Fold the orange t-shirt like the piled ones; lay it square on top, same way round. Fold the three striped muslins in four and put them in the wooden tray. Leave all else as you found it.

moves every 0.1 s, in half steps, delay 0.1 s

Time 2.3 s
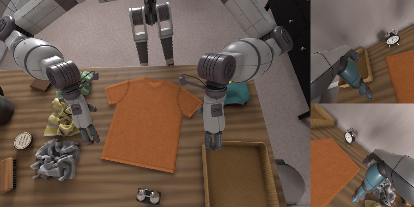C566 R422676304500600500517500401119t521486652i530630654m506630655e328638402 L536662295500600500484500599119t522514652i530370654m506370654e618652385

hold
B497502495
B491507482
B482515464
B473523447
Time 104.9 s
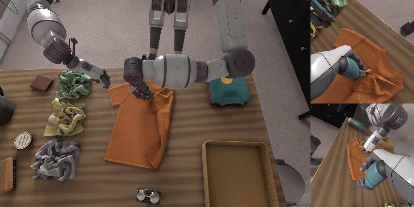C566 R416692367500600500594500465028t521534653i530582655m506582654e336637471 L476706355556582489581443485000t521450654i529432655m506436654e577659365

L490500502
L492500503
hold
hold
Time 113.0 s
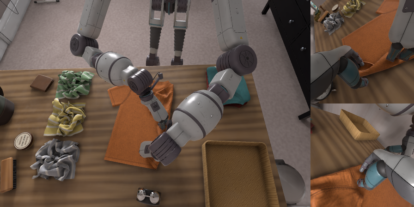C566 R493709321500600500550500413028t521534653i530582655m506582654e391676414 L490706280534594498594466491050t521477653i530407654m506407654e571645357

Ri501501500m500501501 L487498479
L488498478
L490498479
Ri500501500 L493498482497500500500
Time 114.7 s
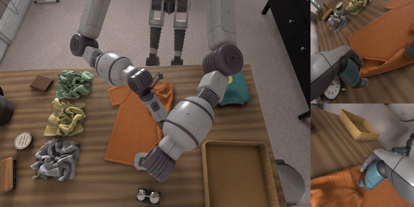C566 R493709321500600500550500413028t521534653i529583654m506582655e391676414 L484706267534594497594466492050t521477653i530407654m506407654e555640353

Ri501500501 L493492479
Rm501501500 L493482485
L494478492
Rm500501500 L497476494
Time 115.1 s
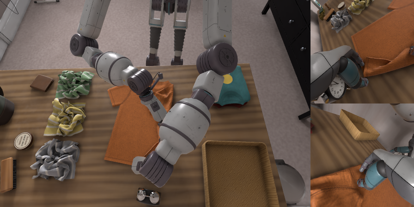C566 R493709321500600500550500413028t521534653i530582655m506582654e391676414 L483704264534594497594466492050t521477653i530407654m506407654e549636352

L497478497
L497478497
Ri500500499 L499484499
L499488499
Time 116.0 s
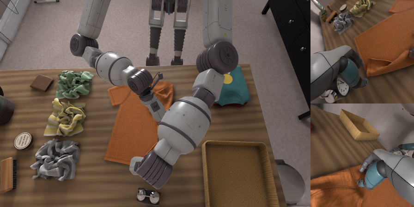C566 R493709321500600500550500413028t521534653i530582654m506582654e391676414 L482698263534594497594466492050t521477653i530407654m506407654e548633351

R499478501i499501501e494486492 L490496502501500504500t500494500i500506500m500507500
R496460501e491482489 L480492503500500506500t500494500i500509500m500510500
R492452503i500499500m500499500e490482490 L475492506502498507500t500496500i500504500m500505500
R480442509500498500500i500499500e479476493 L470486508500498508500t500496500i500504500m500504500
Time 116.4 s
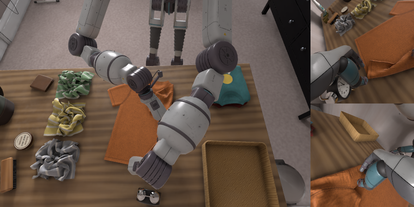C566 R492704321500600500550500413029t521534653i529583655m506583654e390674413 L479697264532595497594468491036t521471653i530414654m506415654e547633351

R469448520500494500500 L469484506500498511500t500496500i500503500
R455462529501490499500 L468490508502498510500i500502500
R448472533501488499500 L465488508502496510500t501488497i500508498m500505498e496498499
R441484538503486500500 L463490506500496508500t500499500i500501500m500501500
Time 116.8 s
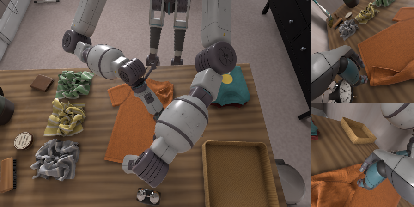C566 R486695326500600500554500416028t521534653i529582655m506582654e384670414 L473694265525597499597475493029t522467653i530417654m506418654e547634352

R441492540501486501500 L466492506500496508500m500499501
R443494539500484500500 L463496509500498508500
R443494539501484499500 L466498509500498508500m500499500
R441494540503486500500 L465498508500496508500
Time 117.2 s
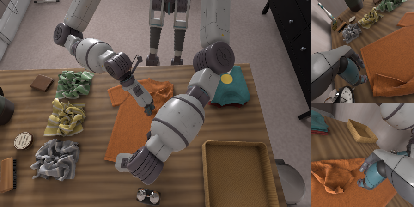C566 R476693332500600499561500421028t521534653i529582655m506582654e373666423 L466693266520598499598480495027t521465653i530418654m506418655e545634352

R440492539503486500500 L465498508500496508500
R441492538500486500500 L463500509499496507500
R441494538500484500500 L462502510499496507500
R443496539501484499500 L462504510500496506500
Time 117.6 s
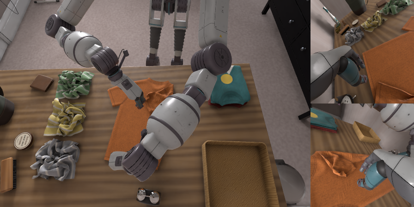C566 R462691341500600499570500429028t521534653i529582655m506582654e362661432 L458693268515599500599485498027t521466653i530418654m506418654e543636353

R441496540503484500500 L463504509500498506500
R440498539503484500500e454462550 L465504508500498506500
R441502538501482501500e455460549 L465504508499496507500
R440506536500480500500 L465502508499496507500
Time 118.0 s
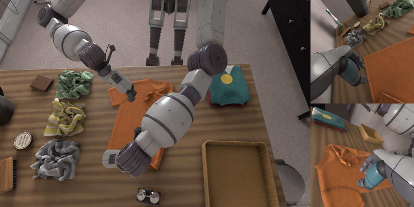C566 R451690349500600500578500437028t521534653i529582655m506582654e352655443 L450693270511599500599489500027t521466653i530418654m506418654e540638353

R441510535501476499500 L465502508499496507500
R440512533501476499500 L463502509500496506500
R440516533503474500500 L465504510500496506500
R440518533501474501500 L463504509500496506500
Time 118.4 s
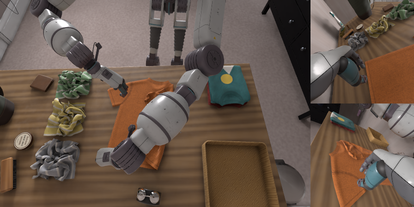C566 R441692355500600499586499449028t521534653i529582655m506582654e345648453 L444694272507600500600493503027t521466653i530418654m506418654e538639354

R441518532501474501500 L465504508500496508500e489502500
R445516531501476499500 L466504509e489502503
R449514526501478499500 L473502507500498506500e492504503
R459512522503484500500 L476502507
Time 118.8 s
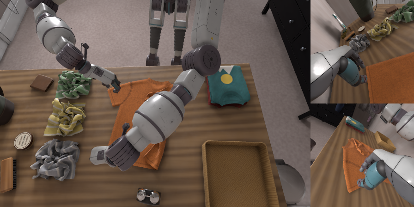C566 R428696363501600500594499466028t521534653i529582655m506582654e341644461 L436694274502600500600498505027t521466653i530418654m506418654e535640355

R472508515501488501500 L483502503499498504500
R486504509
L497500500
hold
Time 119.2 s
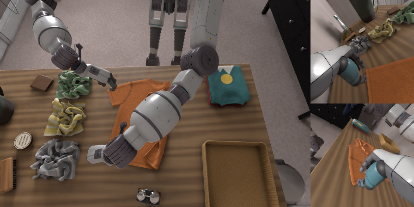C566 R423697366500600500596500473028t521534653i529582655m506582654e339641465 L433695274500600500600500506027t521466653i530418654m506418654e534641356

hold
hold
R499506499 L499506501500502500500
R500512500 L496514504
R500520500 L493524507501506499500
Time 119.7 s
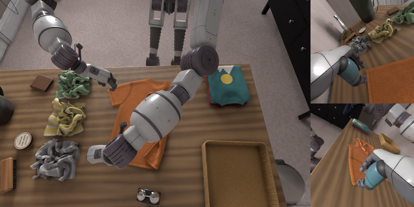C566 R423697365500600500596500473028t521534653i529582655m506582654e339641465 L433695274500600500600500506027t521466653i530418654m506418654e533641356

R500526500 L490530507501508499500
R500530497 L490534507500508500500
R500534497 L492540506
R501532499 L494540506500504500500
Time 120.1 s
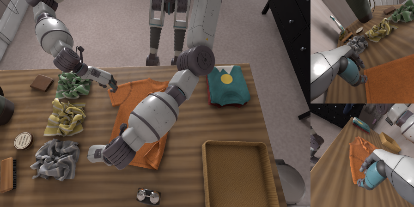C566 R422701365500600500596500473028t521534653i529582655m506582654e340643465 L431699276500600501600500502027t521466653i530418654m506418654e530642357

R500530500 L497536503
R500522500499498501500 L499528501
R500516500 L500522500
R500508500
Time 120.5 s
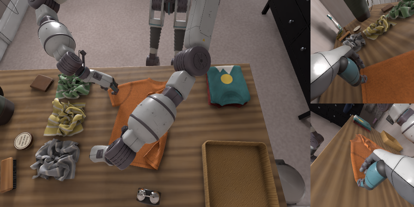C566 R422708365500600500596500473028t521534653i529582655m506582654e341646465 L430708277500600501600500500027t521466653i530418654m506418654e527644358

R500504500
hold
L500500500
hold
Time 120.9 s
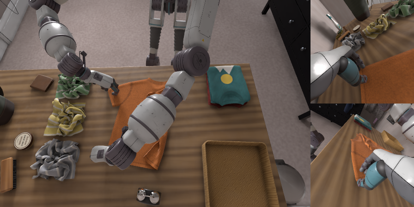C566 R423709365499600500597500474028t521534653i529582655m506582654e341646465 L430709277500600501600500500027t521466653i530418654m506418654e526645359

L500502500
R500502500 L500504500
R500504500 L500506500
R500506500 L500506500
R500506500 L500506500
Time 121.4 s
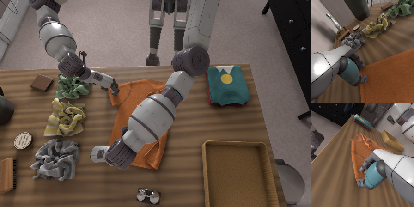C566 R423710365500600500597500474028t521534653i529582655m506582654e341646465 L430710277500600501600500500027t521466653i530418654m506418654e526645359

R500506500 L500506500
Rm500501500 L500508500
Ri501501500
hold
Lm500499501
hold
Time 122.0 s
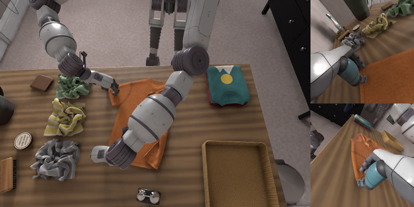C566 R423710365500600500597500474028t521534653i530582654m506582654e341647465 L430710277500600500600500500028t521466653i530418654m506418654e526645359

Ri500501500
Rm499501501 Lm501499501
Rt500502500i500499500m500499500 Lt500498500i500501500m500501500
R501506499t500505500i500496500m500496500 L503506500t500495500i500504500m500504500
R504506499m500495500 L506506500t500495500m500504500
R504506499t500505500i500496500 L507506498t500495500i500504500m500504500
R504506499t500504500i500496500m500496500 L507508498t500495500i500504500m500504500
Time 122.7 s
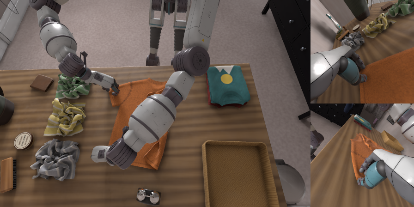C566 R423710365500600500597500474020t521538653i530578654m506578654e341647465 L431710277500600500600500500020t521462653i530422654m506422654e526645359

R504504499t500504500i500496500m500496500 L506506500t500495500i500504500m500504500
R504506499t500504500i500496500m500496500 L506506500t500495500i500505500m500504501
R504506499t500505500i500496500m500496500 L507508498t500495500i500505500m500504501
R504506499t500505500i500496500m500496500 L507508498t500494500i500505500m500505500
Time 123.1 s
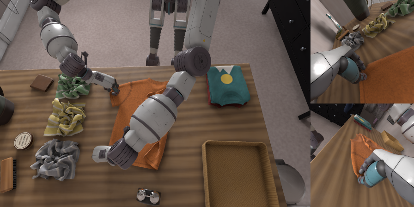C566 R424710365500600500597500474010t521543653i530573654m506573654e342647464 L432710277500600500600500500010t521458654i530427655m506427654e528646359

R503506497t500505500i500496500m500496500 L506508500t500494500i500505500m500505500
Rt500505500i500496500m500496500 Lt500494499i500505500m500505500
Rt500505500i500496500m500496500 Lt500493499i500506500m500505500
Rt500505499i500496500m500496500 Li500506500m500505500
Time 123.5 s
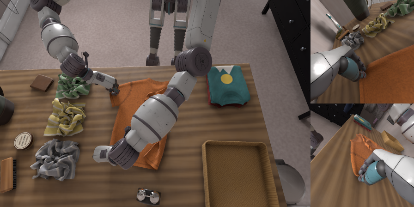C566 R425710364500600500597500474000t521549654i530569654m506568654e342648464 L433710277500600500600500500000t521453654i530432655m506434655e529646359

Rt500506499i500496500m500496500 Lt500499500i500507499m500505500
Ri500495500m500495500 L501508499t501489497i500508497m500503499
Rt500505500i500500499m500495500 Lt502474491i499517493m501507496
Rt502516495i499489496m501495498 Lt505461483i498524489m501511494
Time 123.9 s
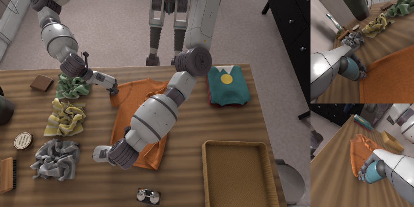C566 R425710364500600500597500474000t521551654i530566655m506565655e342648464 L433710277500600500600500499000t521453654i530436655m506437655e528646359

R497504500t503530487i499481491m501490494 L501506499t505458480i498527487m501513493
R500496500501500501500t505539480i499475488m501487492 L501504499
R503484500503500503500t505538481 L501500496500500503500t506461481i498521489
R507468501503500506500m502487493 L503494497500502506500
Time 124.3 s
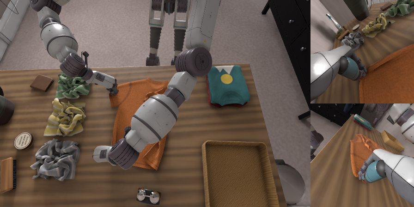C566 R425709364499600500597501474000t521554653i530564654m505563654e342648464 L433710277500600500600500500000t520450654i530441654m506437655e529646359

R510456501502500507500 L504490496499502507500
R514450500502498507500 L506486497499502507500
R518448498503498508500 L506484497500502508500
R521448495503498508500 L507484498500502508500
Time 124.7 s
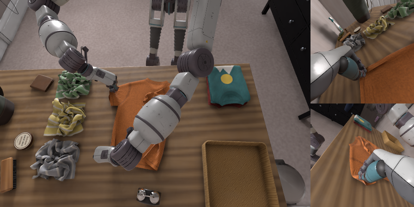C566 R427702365495600501597505474000t522554653i530565654m506563654e342646461 L433708276496600500600504499000t520450654i530441654m506437654e531647359

R525450494503500508500 L508484497500502508500
R528454494503500508500 L511486497502502507500
R534454494503498508500 L511484497502502507500
R537456494503498508500 L513486498500502508500
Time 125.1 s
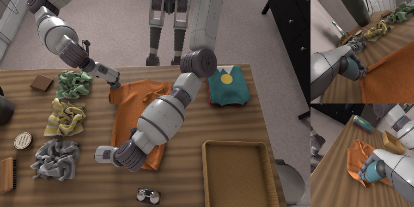C566 R432691364489599503596512475000t522554653i530565654m506563654e343645454 L435704275490600501599510497000t520450654i530441654m506437654e534648359

R539458491503498508500 L513488498500502508500
R542462491503500508500 L516490498502502507500
R545466491503498508500e523496442 L516490498502502507500
R548470491502498510500 L516490498502502507500
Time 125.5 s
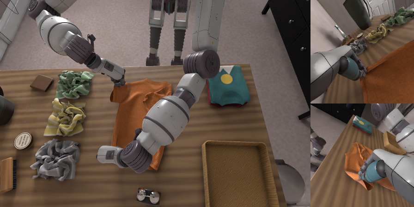C566 R440682362483598505595518476000t522554653i530565654m506563654e347645444 L438702275485599501599515496000t520450654i530441654m506437654e538649359

R549472489502498510500 L516490498500502508500
R554476491502500507500 L517492497499502507500
R554478491502500507500 L517494497500502506500
R554482491502498507500 L517492497502502507500
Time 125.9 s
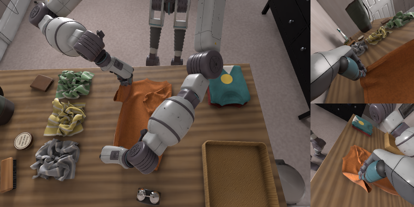C566 R448677361477597506595523477000t522554653i530565655m506563654e353645431 L440700275481598501598519494000t520450654i530441654m506437654e541651359

R554486491503498508500 L517494497502502507500
R555492489503498508500 L520498497500502508500
R558492489502498510500 L517496497500502508500
R558498489502498510500 L520498497502502507500
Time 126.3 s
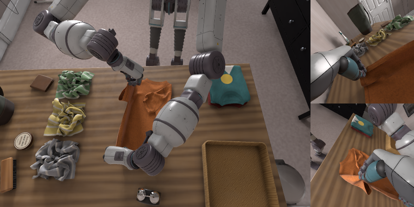C566 R459674359472596507593529479000t522554653i530565654m506563654e361646419 L443699274476597502597524493000t520450654i530441654m506437654e544652359

R558500489500500508500 L520498497502502507500
R556506491502500507500 L520502497502502507500
R556510491502498507500 L520504497500502508500
R555514489500498508500 L517502497500502508500
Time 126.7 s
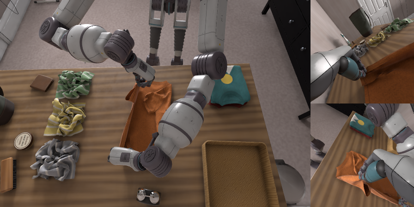C566 R471674357465594508591535480000t522554653i530565654m506563654e371647408 L448698273470595503595530492000t520450654i530441654m506437654e547654360

R554520491500498508500e547498457 L518504495500502508500
R551524491502498510500e547502460 L518506495502502507500
R548528491503498508500e549506464 L520508497502502507500
R548532491502498507500 L516508498502502507500
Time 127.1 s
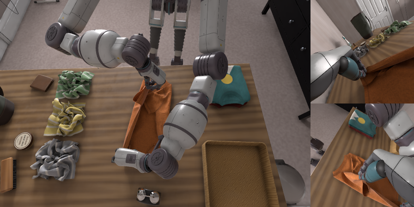C566 R482678355459591509589542482000t522554653i530565655m506563654e381647399 L451699273465594504593535491000t520450654i530441654m506437654e548655360

R545536491500500508500 L517510497500502508500
R542540494500500508500 L514512497500502508500
R538544495502498510500 L514514497500502508500
R532546495502498510500 L514514497500502508500
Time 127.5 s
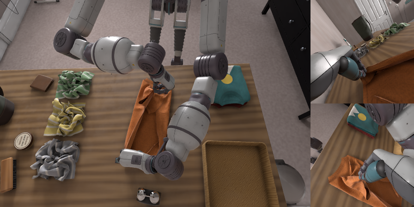C566 R490686353454588510586547482000t522554653i530565655m506563654e391650394 L454701272460591505591540490000t520450654i530441654m506437654e549657361

R528550497502498510500 L513516498500502508500
R524552495500498508500 L510518498502502507500
R520552497502498507500 L506518500502504507500
R513548498502498507500 L504516499502502507500
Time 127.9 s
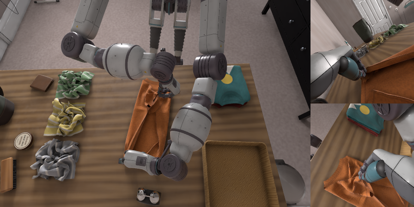C566 R496696352448585510583553484000t522554653i530565655m506563654e399653391 L456704272455589506588546489000t519450654i530441654m506437654e549658362

R507544498500498506500 L504514499502502507500
R506534500500500506500 L503512500
R506522500 L501506499500502503500
R503510500
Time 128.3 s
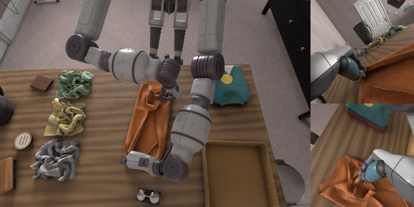C566 R497704352444582511581557485000t522554653i530565655m506563654e403656390 L456707272451587507586549488000t519450654i530441654m506437654e546657362

hold
hold
hold
hold
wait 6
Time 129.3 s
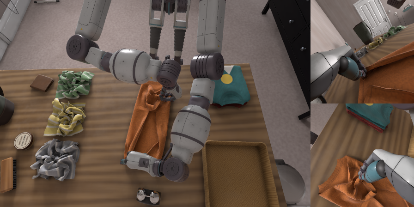C566 R497704352444582511581557485000t522554653i530565654m506563654e403656391 L457707272451587507586550487000t519450654i530441654m506437654e546657361

R504502499
R508502500500498500500
R513502498
R511500500499498501500
R508500500
